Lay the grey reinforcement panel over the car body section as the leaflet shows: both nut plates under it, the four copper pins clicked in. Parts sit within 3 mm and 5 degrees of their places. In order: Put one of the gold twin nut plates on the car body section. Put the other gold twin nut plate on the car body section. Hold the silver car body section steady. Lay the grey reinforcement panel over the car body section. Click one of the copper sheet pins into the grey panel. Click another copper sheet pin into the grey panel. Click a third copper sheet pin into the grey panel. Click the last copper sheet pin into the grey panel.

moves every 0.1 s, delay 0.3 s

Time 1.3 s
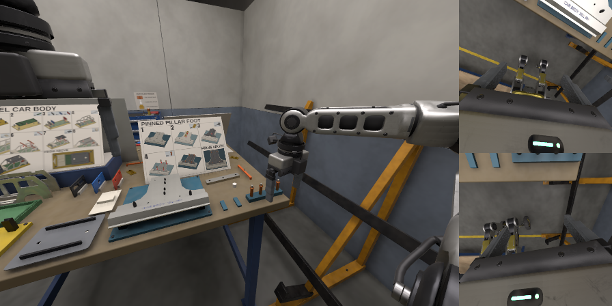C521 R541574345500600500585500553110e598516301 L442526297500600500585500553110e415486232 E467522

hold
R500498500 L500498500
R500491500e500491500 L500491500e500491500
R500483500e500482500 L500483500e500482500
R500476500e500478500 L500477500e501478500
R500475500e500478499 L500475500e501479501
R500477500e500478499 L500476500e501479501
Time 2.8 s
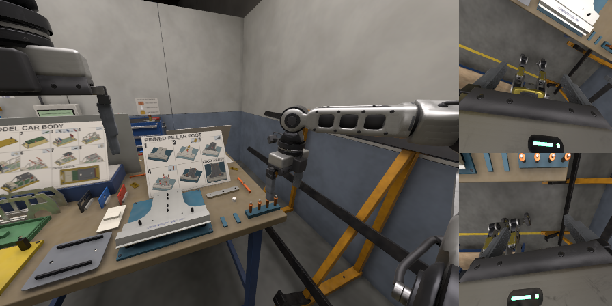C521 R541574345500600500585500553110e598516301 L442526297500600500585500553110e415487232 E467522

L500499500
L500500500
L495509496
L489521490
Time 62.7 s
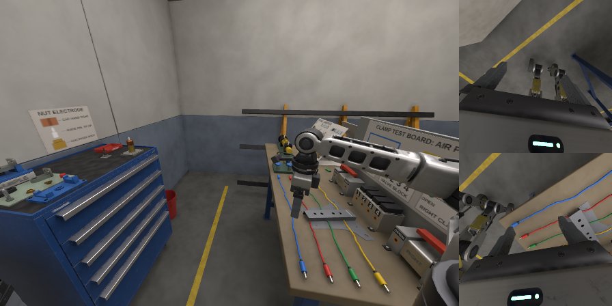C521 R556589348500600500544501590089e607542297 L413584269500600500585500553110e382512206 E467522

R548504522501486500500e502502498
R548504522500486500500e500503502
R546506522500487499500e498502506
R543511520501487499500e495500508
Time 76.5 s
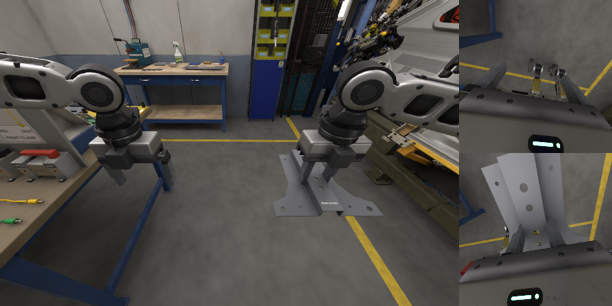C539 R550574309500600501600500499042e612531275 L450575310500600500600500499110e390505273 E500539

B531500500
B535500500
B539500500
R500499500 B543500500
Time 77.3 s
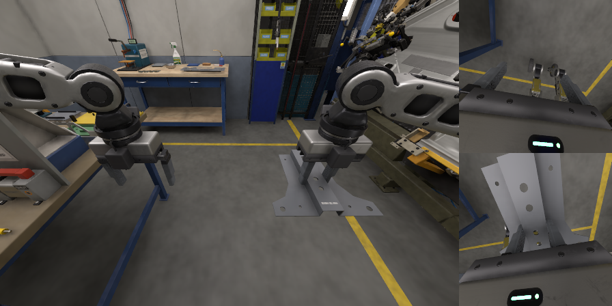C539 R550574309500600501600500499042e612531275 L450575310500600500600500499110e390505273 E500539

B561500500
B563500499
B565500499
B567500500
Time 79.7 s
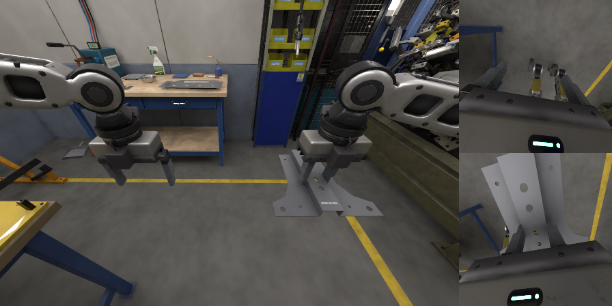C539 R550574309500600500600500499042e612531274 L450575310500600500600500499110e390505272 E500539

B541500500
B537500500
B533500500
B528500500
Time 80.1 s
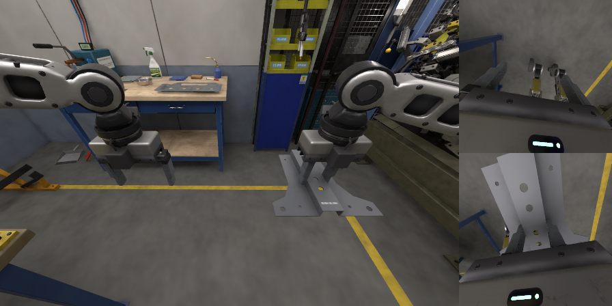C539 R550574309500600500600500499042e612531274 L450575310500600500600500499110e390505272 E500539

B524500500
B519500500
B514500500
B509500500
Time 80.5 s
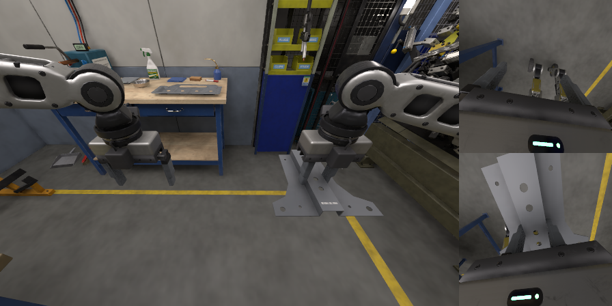C539 R550575309500600500600500499042e612531274 L450575310500600500600500499110e390505272 E500539

B505500500
B503500501
B505500505
B510500509
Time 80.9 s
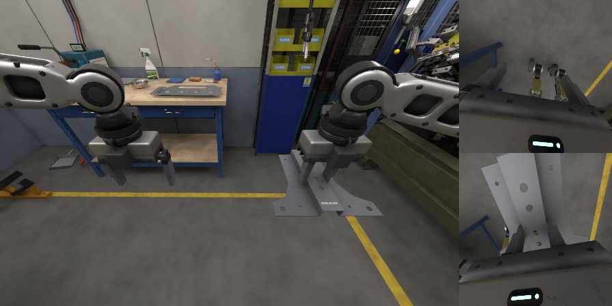C539 R550574309500600500600500499042e612531274 L450575310500600500600500499110e390505272 E500539

B515500513
B520500517
B525500522
L499500500 B529501526
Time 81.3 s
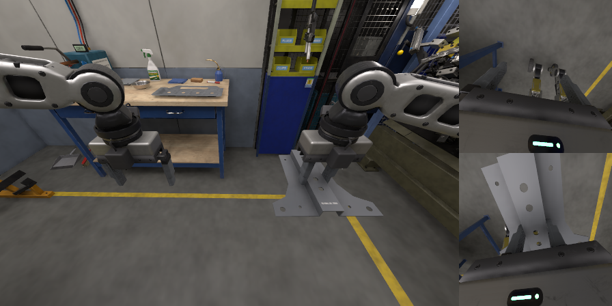C538 R550574309500600501600500499042e612531275 L450575310500600500600500499110e390505273 E500539

B533501529
B538501533
B542501537
R499499501 B546502540
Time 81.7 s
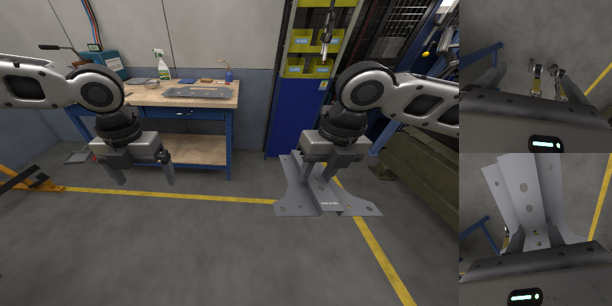C539 R550574309500600501600500499042e612531275 L450575310500600500600500499110e390505272 E500539

B549502543
B553502546
B556503550
B559503552
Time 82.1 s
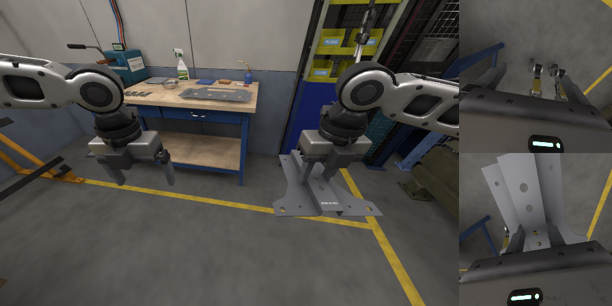C539 R549574309500600501600500499042e612531275 L449575310500600500600500499110e390505272 E500539

B562503555
L499500499 B564503557
B566504559
B568504560
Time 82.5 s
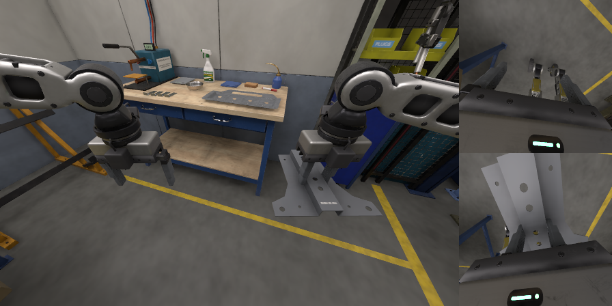C539 R549575309500600500600500499042e612531275 L449575310500600500600500499110e390505272 E500539

R499498500 B571504562
B572504563
B573504564
B573505565
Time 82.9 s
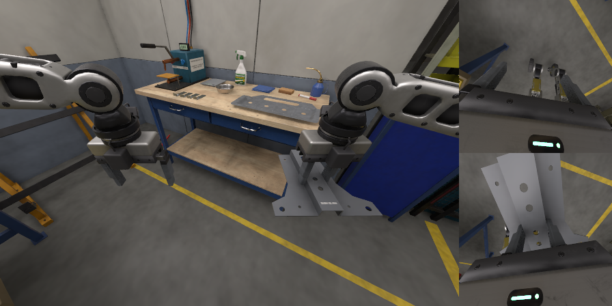C539 R549574309500600500600500499042e612531275 L449575309500600500600500499110e389505272 E500539

B574505566
B574504566
B574504565
B573504564
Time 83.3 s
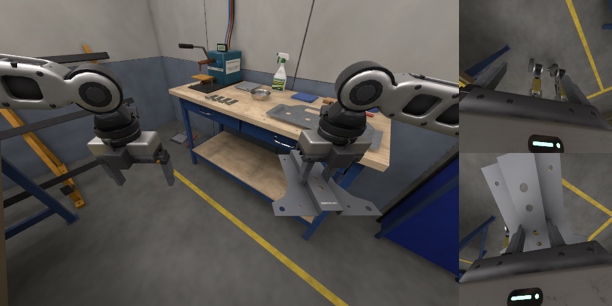C539 R549575309500600500600500499042e612531275 L449575309500600500600500499110e389505272 E500539

B572505564
B571504563
B570504562
B569504561
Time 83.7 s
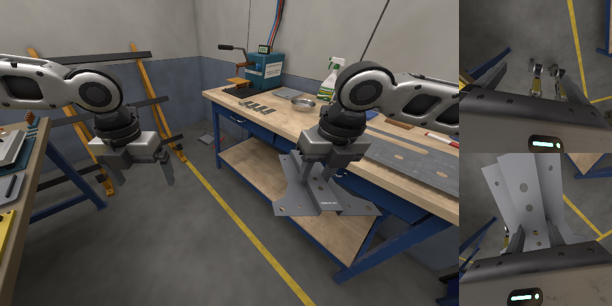C539 R549575309500600500600500499042e612531275 L449575309500600500600500499110e389505272 E500539

B567504559
B564503556
B561503554
B558503552
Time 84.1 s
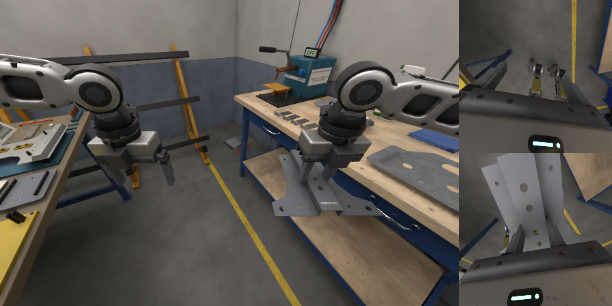C539 R549575309500600500600500499042e612531275 L449575309500600500600500499110e389505272 E500539

B556502549
B552502546
B549502543
B545502540
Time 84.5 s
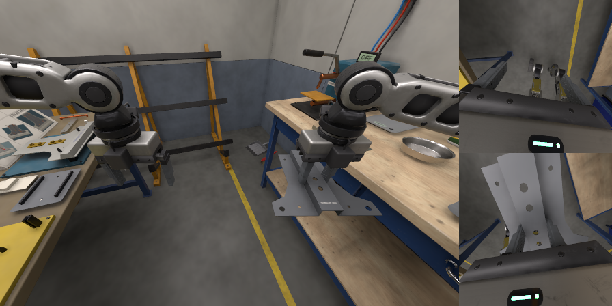C539 R549575309500600500600500499042e612531275 L449575309500600500600500499110e389505272 E500539

L500500500 B541501536
B537501533
R501498499 B533501529
B528501525
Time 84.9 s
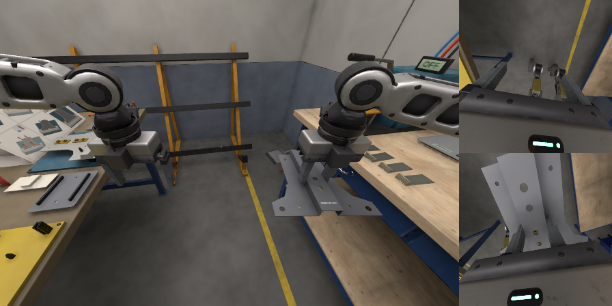C539 R549574309500600500600500499042e612531275 L449575309500600500600500499110e390505272 E500539

B523500521
B519500517
L501499499 B515500512
R500498499 B510500508
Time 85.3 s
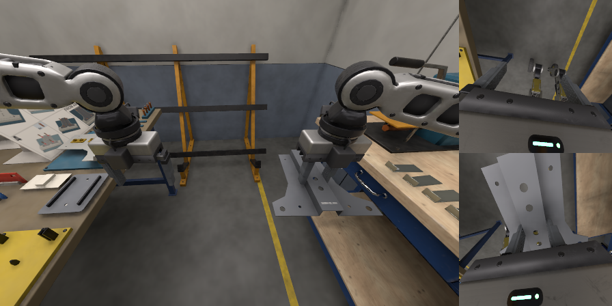C539 R550575309500600500600500499042e612531274 L450575309500600500600500499110e390505272 E500539

B505500504
B504500501
B509500500
B519500500
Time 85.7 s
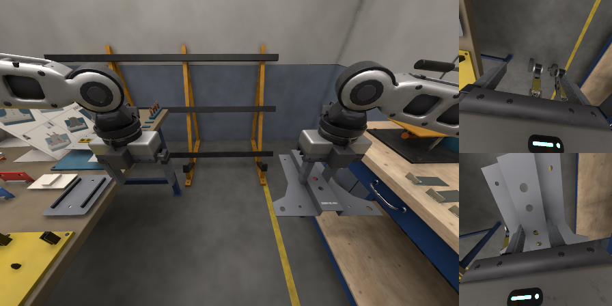C539 R550575309500600500600500499042e612531274 L450575309500600500600500499110e390505272 E500539

B530500500
B539500500
B547500500
B553500500
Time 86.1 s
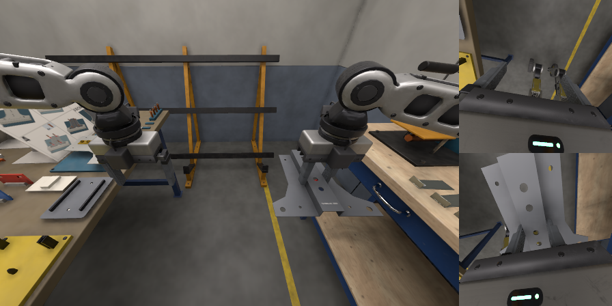C538 R550574309500600501600500499042e612531275 L450575310500600500600500499110e390505273 E500539

B559500500
B563500500
B566500500
B567500500
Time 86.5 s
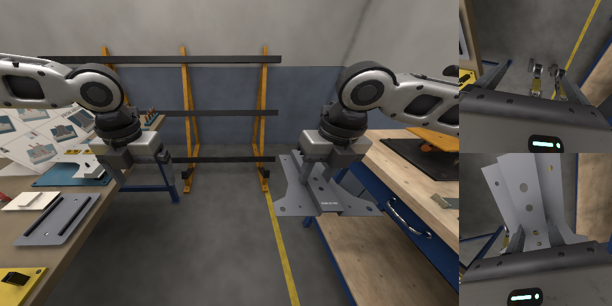C539 R550574309500600501600500499042e612531275 L450575310500600500600500499110e390505272 E500539

B567500500
B566500500
B563500500
B558500500
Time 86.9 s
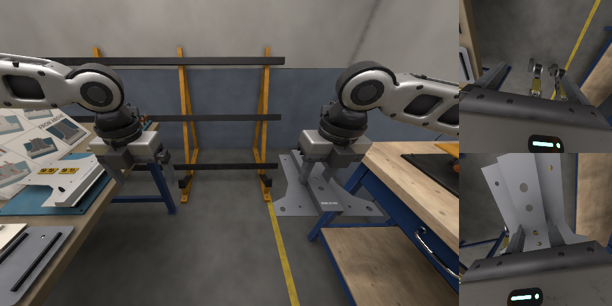C539 R550574309500600500600500499042e612531275 L450575309500600500600500499110e390505272 E500539

B553500500
B546500500
B538500500
B530500500
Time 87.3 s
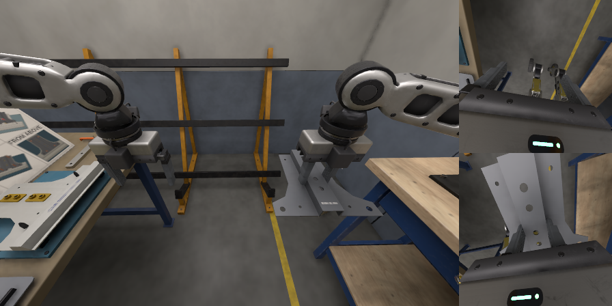C539 R550574308500600500600500499042e612531274 L450575309500600500600500499110e390505272 E500539

B521500500
B511500500
hold
hold
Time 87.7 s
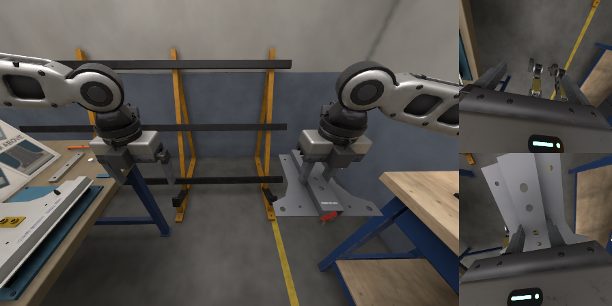C539 R550574308500600500600500499042e612531274 L450575309500600500600500499110e390505272 E500539

hold
hold
hold
hold
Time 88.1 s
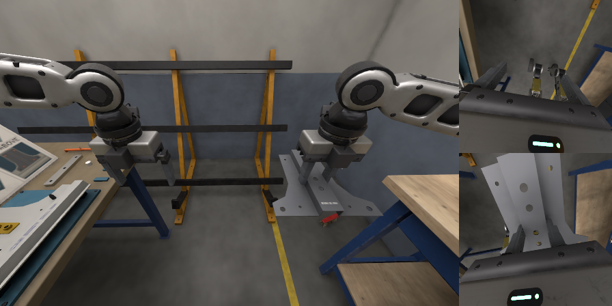C539 R550574309500600500600500499042e612531275 L450575310500600500600500499110e390505272 E500539

hold
B508500500
B521500500
B536500500
B548500500
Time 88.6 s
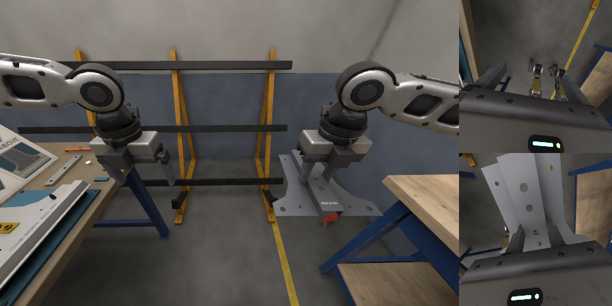C539 R550574309500600500600500499042e612531275 L450575309500600500600500499110e390505272 E500539

B556500499
B559500499
B556500500
B549500500
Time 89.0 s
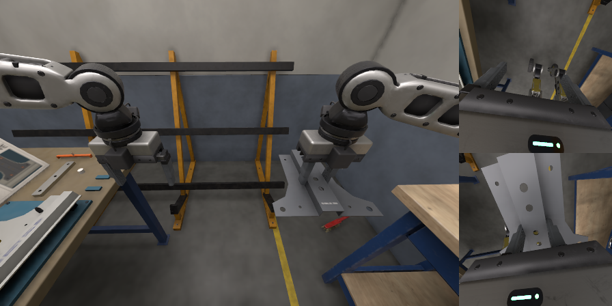C539 R550574309500600501600500499042e612531275 L450575310500600500600500499110e390505272 E500539

B539500500
B526500500
B511500500
B502500503
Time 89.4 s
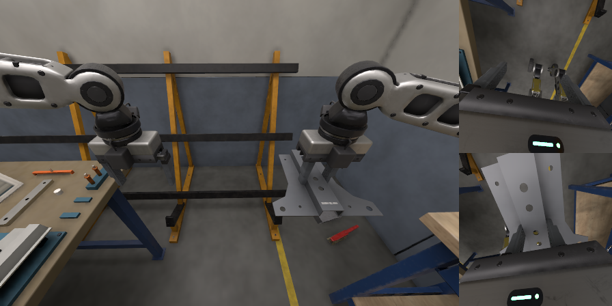C539 R550575308500600500600500499042e612531274 L450575309500600500600500499110e390505272 E500539

B501500509
B504500516
B507500522
B509500529
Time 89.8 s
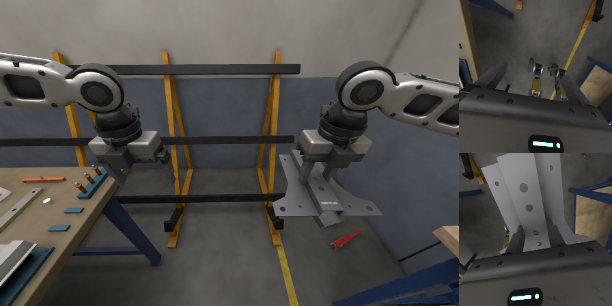C539 R550574309500600500600500499042e612531275 L450575309500600500600500499110e390505272 E500539

R499498500 L499500499 B511500536
B513501542
B515501547
B516501553
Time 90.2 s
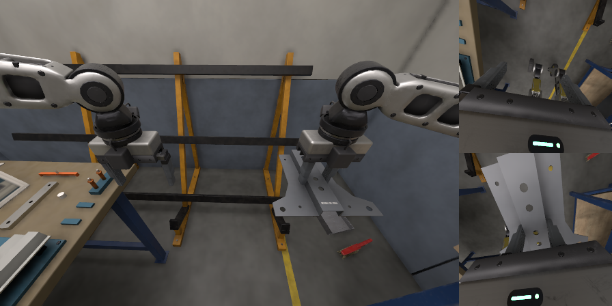C539 R550574309500600500600500499042e612531275 L450575309500600500600500499110e390505272 E500539

B517501558
B518501563
B520501567
B521501571
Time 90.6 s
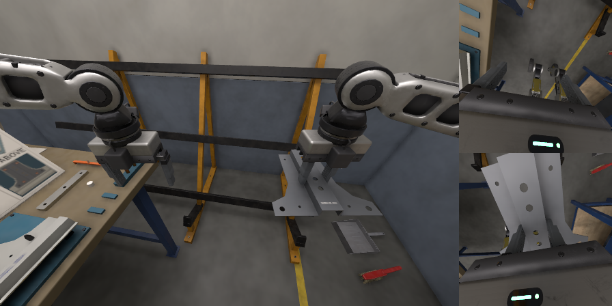C539 R549574309500600500600500499042e612531275 L449575309500600500600500499110e390505272 E500539

L499500500 B522501574
R499498500 B523502577
B524502580
B524502582
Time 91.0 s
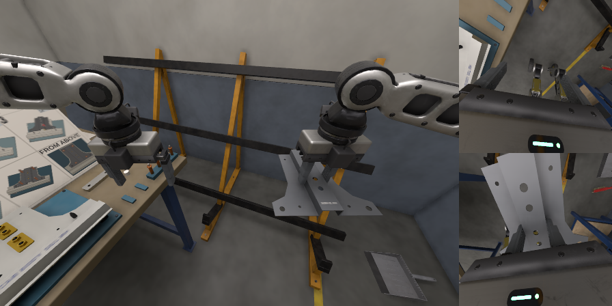C539 R549574309500600500600500499042e612531275 L449575309500600500600500499110e389505272 E500539

B524502583
B525502583
B525502583
B525502583
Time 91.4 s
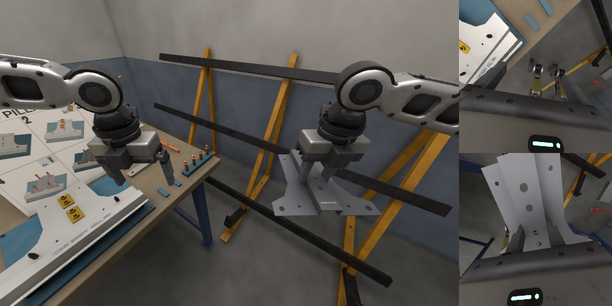C539 R549574309500600500600500499042e612531275 L449575309500600500600500499110e389505272 E500539

B524502582
B524501581
B523501579
B522502576
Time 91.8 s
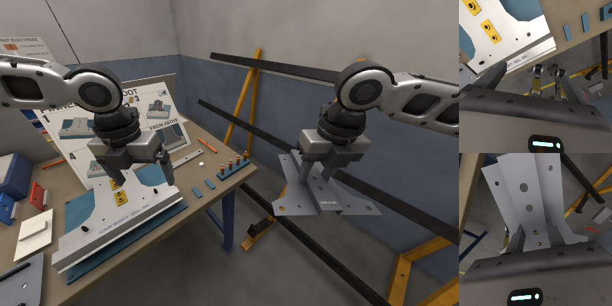C539 R549574309500600500600500499042e612531275 L449575309500600500600500499110e389505272 E500539

B522502573
B521501569
B519501565
B518501560
